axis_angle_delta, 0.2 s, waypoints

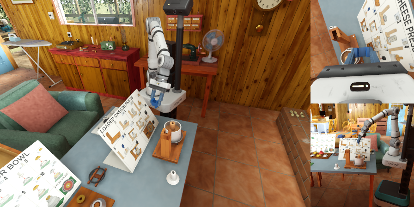R 435 332 284, 47 4 -88, 10 -99 1, 39. Base. Camera 980 810 789, -61 -54 -58, -64 77 -4

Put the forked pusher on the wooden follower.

position: -3.8 7.4 -5.7; rotation: 0.04 0.01 1.00 10.6; gripper: 3.0
base: 0.0 0.0 0.0
